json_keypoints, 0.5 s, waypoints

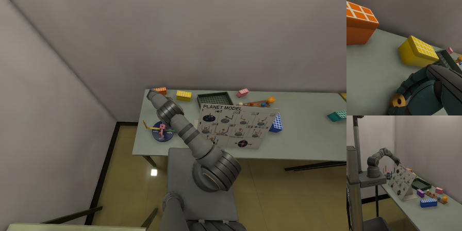R 545 212 13, 0 0 -100, 49 -87 0, 23, tips 12 18 105, 18 54 105, 3 53 106. Base. Camera 8 161 752, 52 1 -86, 2 -100 0
{"arm": {"points": [545.1, 212.3, 133.0, 534.9, 230.5, 12.9, 555.9, 193.4, 13.1], "thumb": [12.2, 17.9, 104.8], "index": [17.6, 53.6, 105.3], "middle": [3.4, 52.5, 105.8]}, "base": [0.0, 0.0, 0.000]}

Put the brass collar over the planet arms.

{"arm": {"points": [537.9, 212.3, 160.4, 532.8, 223.2, 40.4, 544.9, 201.2, 40.5], "thumb": [13.2, 30.0, 102.6], "index": [17.5, 44.6, 103.7], "middle": [3.4, 51.5, 104.3]}, "base": [0.0, 0.9, 0.000]}
